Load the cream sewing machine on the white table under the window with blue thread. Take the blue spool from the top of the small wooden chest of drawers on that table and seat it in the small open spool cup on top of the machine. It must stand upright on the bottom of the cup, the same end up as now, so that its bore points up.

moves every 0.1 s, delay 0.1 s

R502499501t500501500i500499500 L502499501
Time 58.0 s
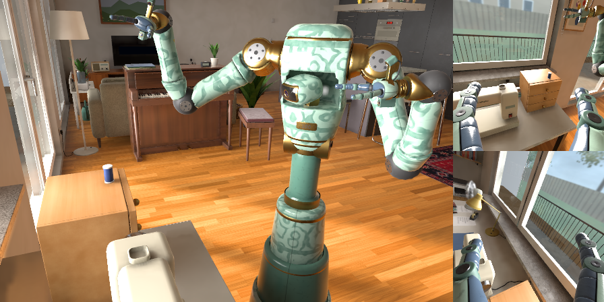C520 R447502459478507403410460518083t500451596i500549597e472559513 L565531416400507500500497600083t500550596i500451597e621582446

R501504502t500509500i500488500
R498512504501501499500t500512500
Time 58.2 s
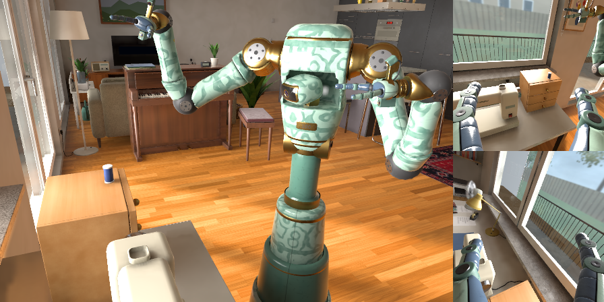C520 R447503459478507403410460518083t500451597i500548597e472559513 L566531416400507500500497600083t500550596i500451597e621582446

R496522506502502497500t500511500i500489500 L501500501
R495530508503503495500t500509499i500490499
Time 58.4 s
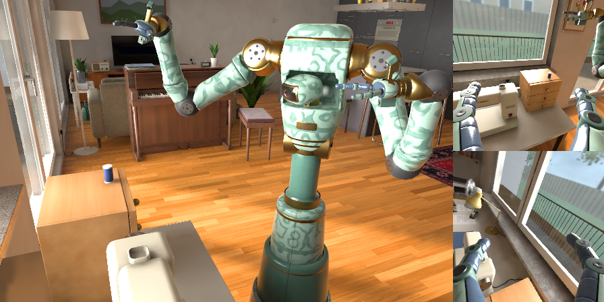C520 R446506459477508403410462518068t500460597i500539597e474561513 L566531416400507500500497600083t500550596i500451597e621582446

R493536511505505494500t500507500i500490500
R492541513507506493500t500506500i500496500
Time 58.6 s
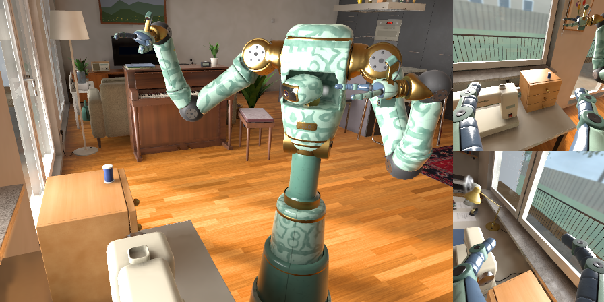C520 R444514461475512404408465520058t500465596i500534597e477565514 L565531416400507500500497600083t500550596i500451597e621582446

R492544514507506491500t500505500i500495500
R492544514508507490500t500499501e520518506
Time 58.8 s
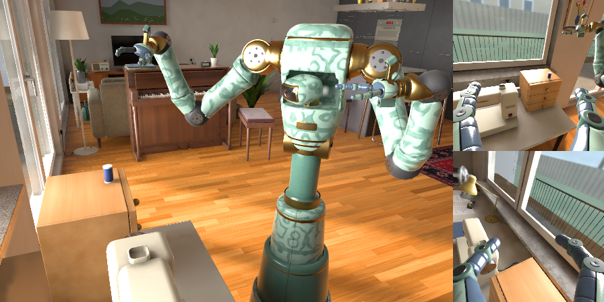C520 R442524464471519406407469522051t500468597i500530597e481569516 L565531416400507500500497600083t500550596i500451597e621582446

R492544515508507489500t500508500i500478496e519515506
R492544515508508489500t500501500i500499500e518513509
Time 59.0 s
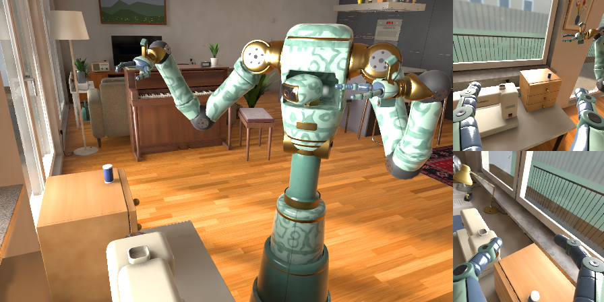C520 R440534467468527409407475526048t500469597i500528597e486573517 L565531416400507500500497600083t500550596i500451597e621582446

R491545515509508489500t500503499i500502500e516511509
R491545514509508488500e515509508
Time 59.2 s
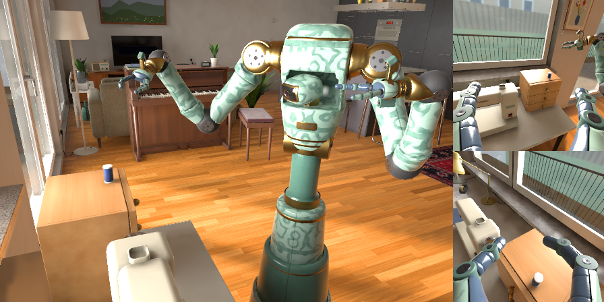C520 R437544471465535413406482530036t500473597i500520596e490577519 L565531416400507500500497600083t500550596i500451597e621582446

R491544513509508489500e514507508
R491544513509508490500e512506507
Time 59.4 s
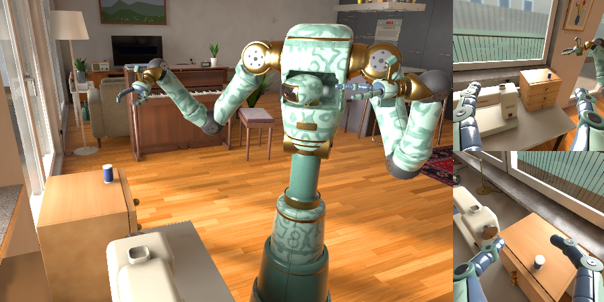C520 R435554473464545418407488535043t500472596i500526597e493579521 L565531416400507500500497600083t500550596i500451597e621582446

R491544511508507490500e510505504
R490544509507506490500e508504502
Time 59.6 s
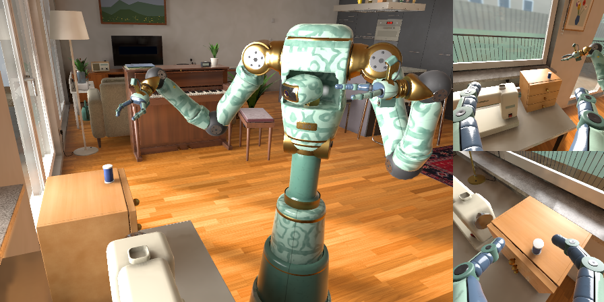C520 R433565476463553424408493539043t500472596i500527597e496580523 L566531416400507500500497600083t500550596i500451597e621582446

R490542506506506492500e506503500
R490537503505505494500e503502498
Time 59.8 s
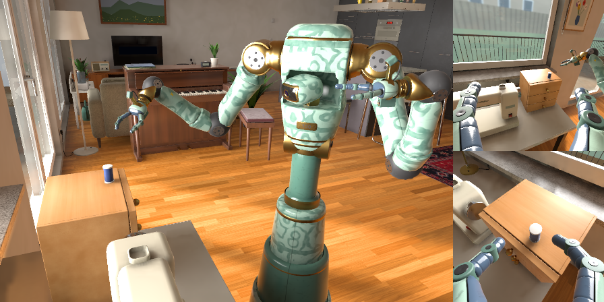C520 R430575478464559428410498543044t500472596i500527597e498581523 L566531416400507500500497600083t500550596i500451597e621582446

R491530499504503496500e500501496
R493524495503502497500e499501494
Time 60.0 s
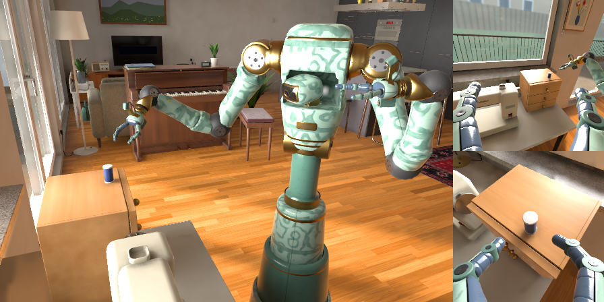C520 R428583478464563431411500546044t500472596i500527597e499581523 L565531416400507500500497600083t500550596i500451597e621582446

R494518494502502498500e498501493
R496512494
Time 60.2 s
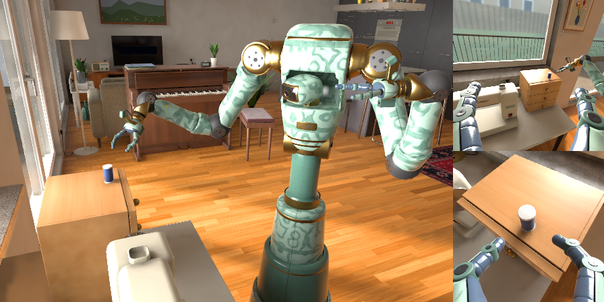C520 R426588477464565433412501547044t500472596i500527597e499582522 L565531416400507500500497600083t500550596i500451597e621582446

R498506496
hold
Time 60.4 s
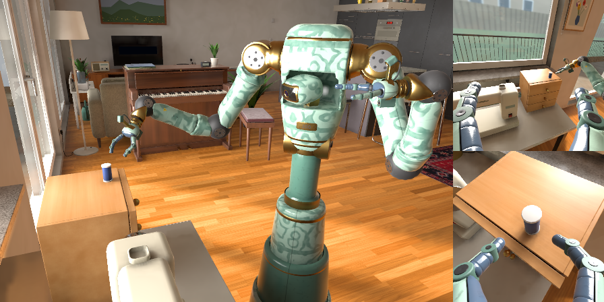C520 R425590475464566434412501548044t500472596i500527597e498582521 L565531416400507500500497600083t500550596i500451597e621582446

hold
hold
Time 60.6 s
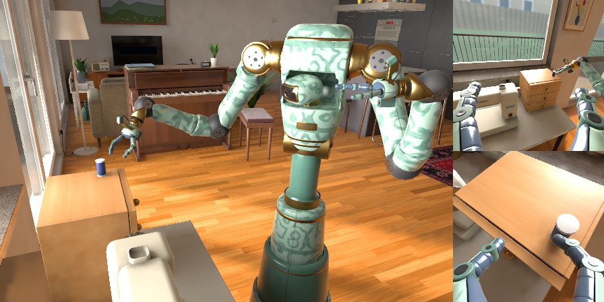C520 R425591475464566434412501548044t500472596i500527597e498582520 L565531416400507500500497600083t500550596i500451597e621582446

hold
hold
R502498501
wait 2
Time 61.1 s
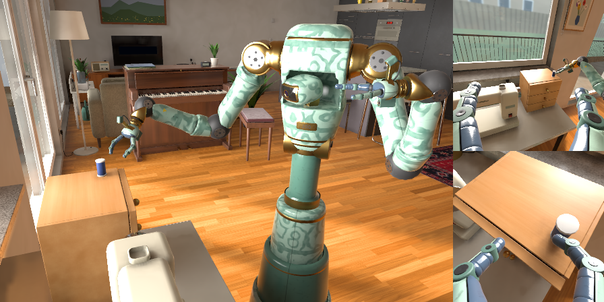C520 R425590475464566434412500548044t500472596i500527597e498582520 L565531416400507500500497600083t500550596i500451597e621582446

R500499502
R496498506
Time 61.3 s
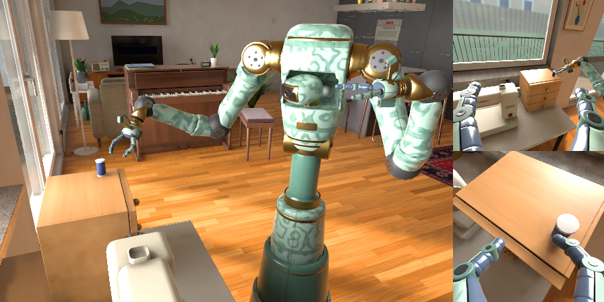C520 R425590475464566434412501548044t500472596i500527597e498582520 L565531416400507500500497600083t500550596i500451597e621582446

R490498511499500500500
R483504515
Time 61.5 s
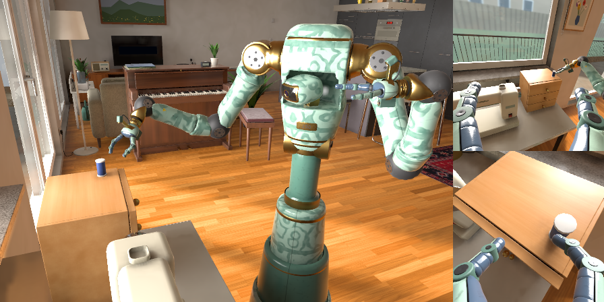C520 R424590476464566434412501548044t500472596i500527597e497581521 L566531416400507500500497600083t500550596i500451597e621582446

R478510514
R480514505
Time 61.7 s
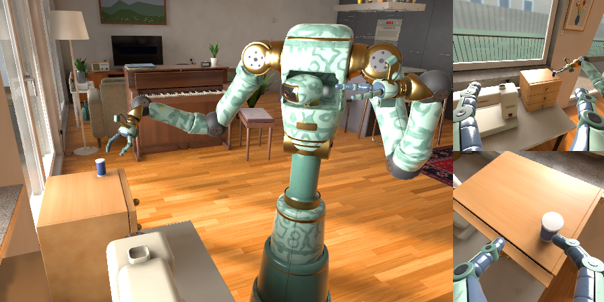C520 R421591479464565433412501548044t500472596i500527597e495580522 L566531416400507500500497600083t500550596i500451597e621582446

R485516495500499501500e489495488
R490514490
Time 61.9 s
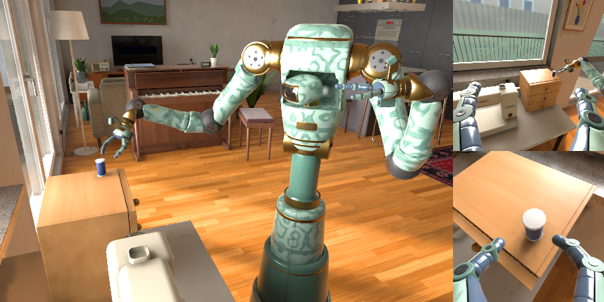C520 R416594481464565433412501548044t500472596i500527597e492578521 L565531417400507500500497600083t500550596i500451597e621582446

R494510489
R497507491
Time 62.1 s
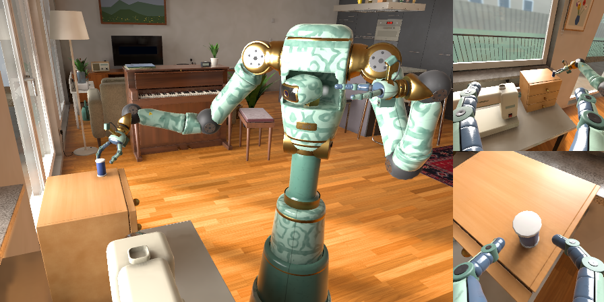C520 R413598478465565433412501547044t500472596i500527597e490577518 L565531416400507500500497600083t500550596i500451597e621582446

R498505494
R499502497
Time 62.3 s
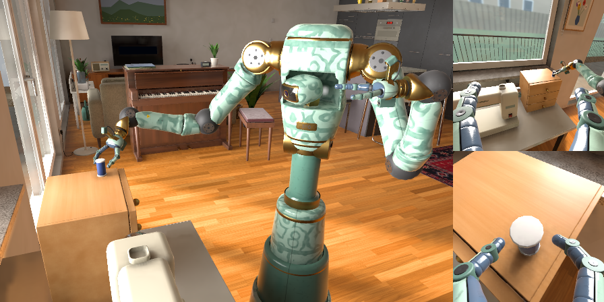C520 R412600476465565433412501547044t500472596i500527597e489577517 L565531416400507500500497600083t500550596i500451597e621582446

R501500500
hold
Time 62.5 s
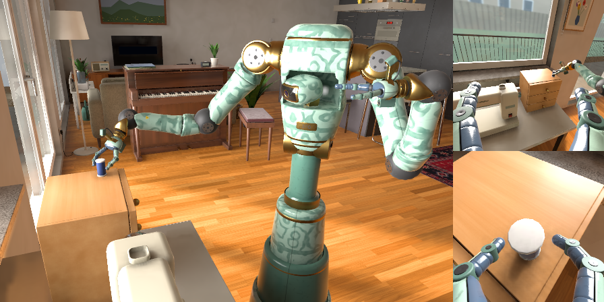C520 R411600475464565433412500547044t500472596i500527597e489576516 L565531416400507500500497600083t500550596i500451597e621582446

hold
Rt500506500i500494500
Rt500512500i500488500
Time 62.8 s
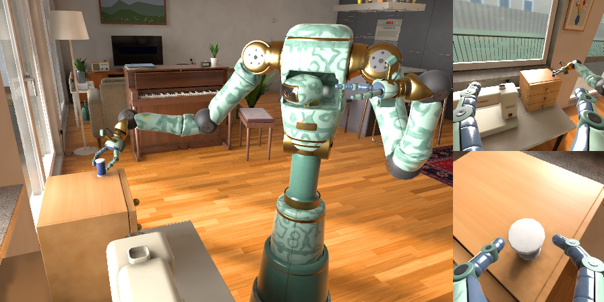C520 R411601475464565433412500547044t500472596i500527597e489576516 L565531416400507500500497600083t500550596i500451597e621582446

Rt500512500i500488500
Rt500503499i500496499
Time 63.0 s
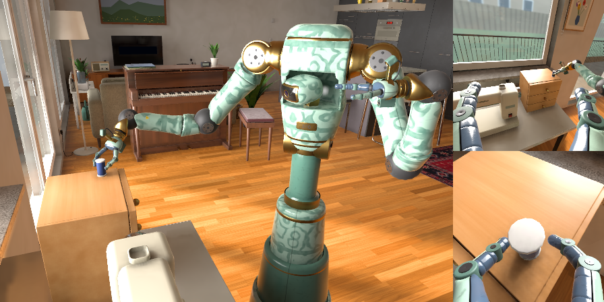C520 R411601475464565433412500547030t500480596i500521597e489576516 L565531416400507500500497600083t500550596i500451597e621582446

Rt500508498i500488497
Rt500514495i500479492
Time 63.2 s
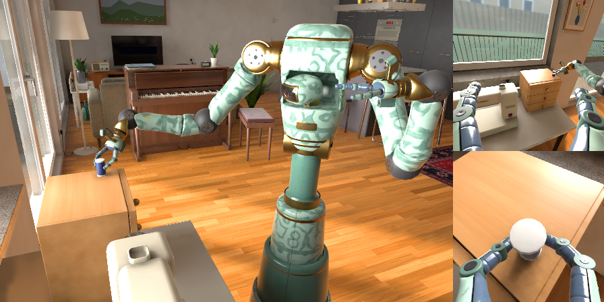C520 R411601475464565433412500547026t500481596i500519597e489576516 L565531416400507500500497600083t500550596i500451597e621582446

Rt500517493i500476489
Rt500516494i500477490
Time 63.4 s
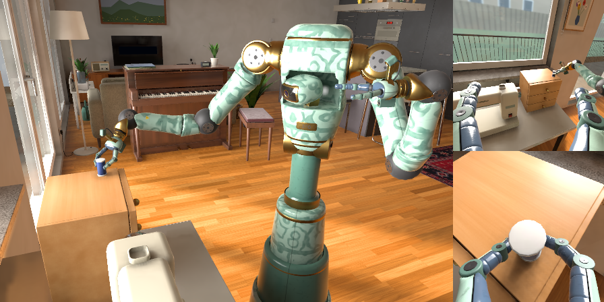C520 R411601475464565433412500547022t500483596i500516596e489576516 L565531416400507500500497600083t500550596i500451597e621582446

R502498500t500517493i500476489
R503492498
R505485494
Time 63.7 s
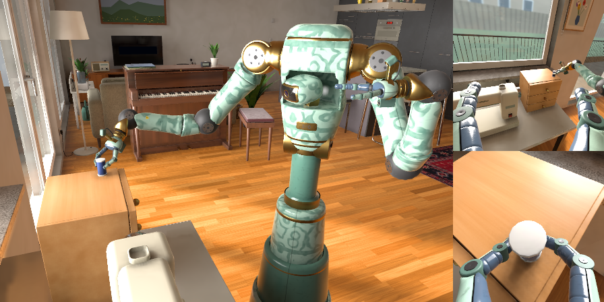C520 R411600475464565433412501547021t500484596i500516596e489576516 L565531416400507500500497600083t500550596i500451597e621582446

R509481485
R514481476499499500500e504504490
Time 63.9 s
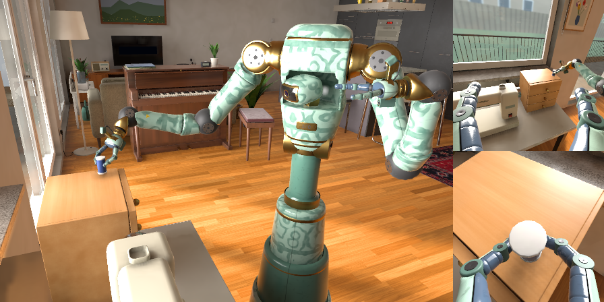C520 R412597474464565433412500547021t500484596i500516596e489576516 L565531416400507500500497600083t500550596i500451597e621582446

R520482466499496500500e505505485
R523484460500494500500e504504483
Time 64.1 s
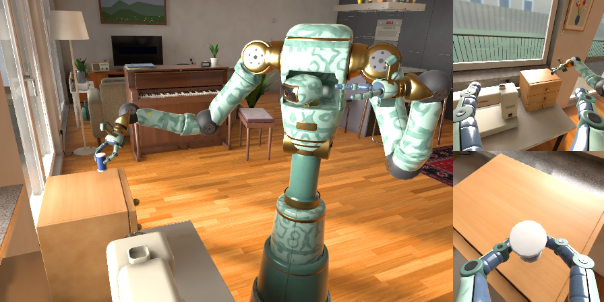C520 R415594469465565432411501546021t500484596i500516596e490577514 L565531417400507500500497600083t500550596i500451597e621582446

R525487457500493500500e504503482
R526490456500492500500e503502481
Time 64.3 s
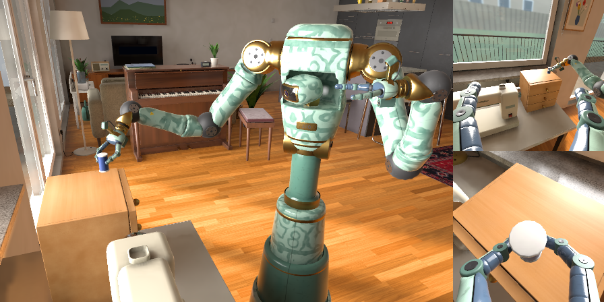C520 R420590459468565431409501542021t500484596i500516596e491578511 L565531416400507500500497600083t500550596i500451597e621582446

R526492455500491500500e502500479
R525493455500491500500e502499478
